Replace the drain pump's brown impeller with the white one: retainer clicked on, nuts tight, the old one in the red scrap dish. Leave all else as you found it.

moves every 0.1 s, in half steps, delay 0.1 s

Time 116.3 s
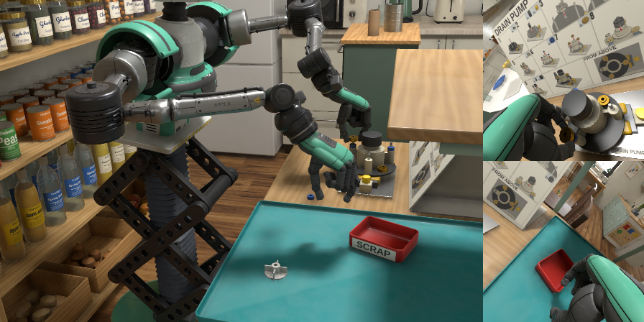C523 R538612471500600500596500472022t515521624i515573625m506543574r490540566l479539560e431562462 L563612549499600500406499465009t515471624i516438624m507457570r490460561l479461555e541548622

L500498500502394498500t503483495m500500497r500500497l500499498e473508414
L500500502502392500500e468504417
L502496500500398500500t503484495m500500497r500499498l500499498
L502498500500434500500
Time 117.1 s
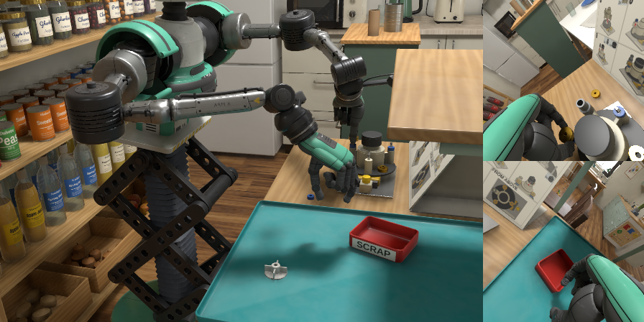C523 R538612470500600500596500472022t515521624i515573625m506543574r490540566l479539560e431562462 L563612549499600500475500403009t514470624i515437625m507456564r490459557l478459551e535552604

L502480500500506500500r500499499e500480502
L500462504500514498500e503464510
L496462516500526500500e510456532
L492474531500536500500e518456553
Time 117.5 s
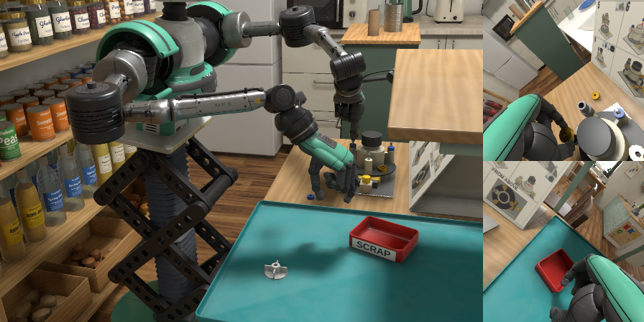C523 R539612470500600500596500472022t515521624i515573625m506543574r490540566l479539560e431562462 L563607549500600500468500405009t515470624i515437625m507455563r490458556l478458551e536546607

L491486543500540500500
L490494549500540500500
L490506551500540502500
L488514547500540502500
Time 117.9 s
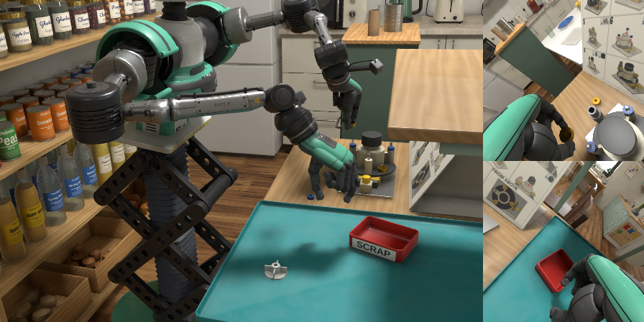C523 R538612471500600500596500472022t515521624i515573625m506543574r490540566l479539560e431562462 L561605558500600500443500418009t515470624i515437625m507455563r490458556l478458551e540541622

L491522539502540500500
L492528529502540500500
L495534524500540500500
L496542520500540500500e505504543
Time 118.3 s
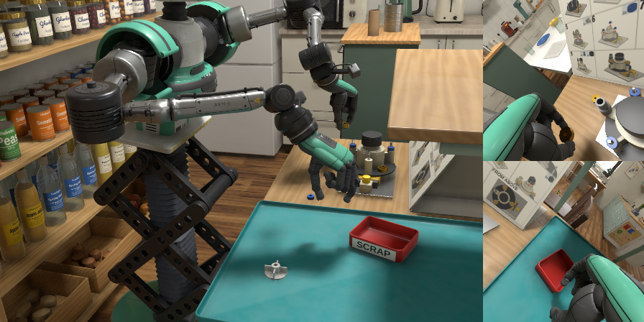C523 R538612471500600500596500472022t515521624i515573625m506543574r490540566l479539560e431562462 L560610566500600501422500438009t515470624i515437625m507455563r490458556l478458551e542541633

L496546516500540500500e503502539
L496548514500540500500
L497546510500540500500
L499540508500540500500
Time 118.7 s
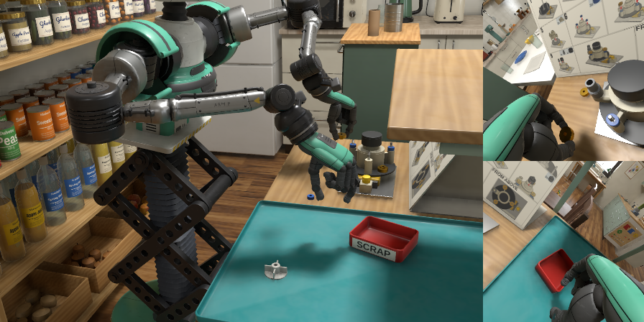C523 R538612471500600500596500472022t515521624i515573625m506543574r490540566l479539560e431562462 L559620569500600501407500463009t515470624i515437625m507455563r490458556l478458551e542543640

L499550508498540500500
L497560508498538500500e503522527
L497552506500528500500e502518514
L500534502500514500500e501510504
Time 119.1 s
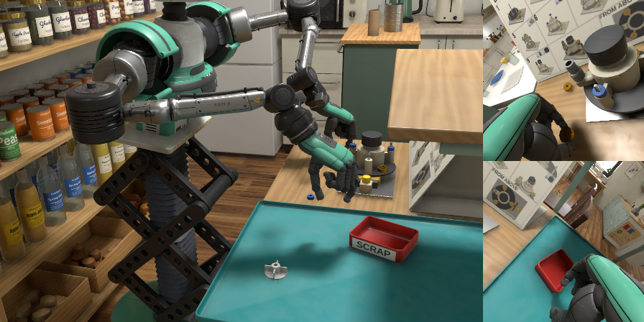C523 R538612471500600500596500472022t515521624i515573625m506543574r490540566l479539560e431562462 L559631570500600500400500490009t515470624i515437625m507455563r490458556l478458551e543546645

L500516500
L498506500
hold
hold
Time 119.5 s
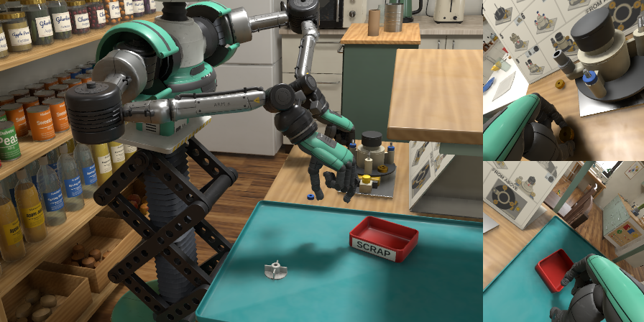C523 R538612471500600500596500472022t515521624i515573625m506543574r490540566l479539560e431562462 L559633570500600500400500494009t515470624i515437625m507455563r490458556l478458551e543547645

L500504500500502500500t502489497i502510497
L500504500500504500500t501496499i501504499
Lt500501500i500499500
Li500499500
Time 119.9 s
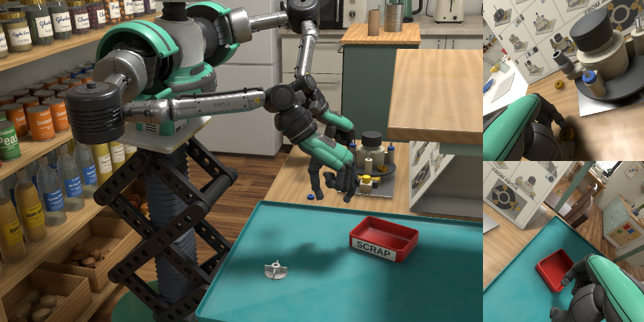C523 R538612471500600500596500472022t515521624i515573625m506543574r490540566l479539560e431562462 L559633570500600500400500496010t515471624i515436625m507455563r490458556l478458551e543547646

Lt500502500i500498500
L498500502t500503500i500497500
L498478500500496500500t500507500i499493500m500500502r500501501l500501501
L500450498500492500500t500509501i499491501m500501506r500503503l500500503
L503416490500488500500t500506501i500495501m500502507r500501506l500501503e492460499
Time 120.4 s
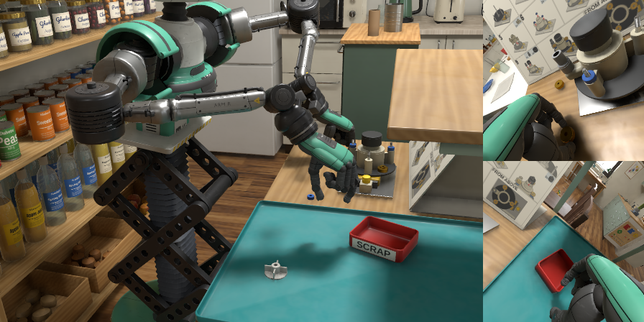C523 R538612471500600500596500472022t515521624i515573625m506543574r490540566l479539560e431562462 L559630570500600500400500494018t515476624i515430625m507456564r490458557l478459552e543545646

L504396482500486500500m499501507r500501505l501502506e491452495
L506388468500484500500m499500505e489452478
L510398455500484502500t500499500r500500502l500500503e491462461
L515428425500484500500m500499502r500500502l500500502e493474429
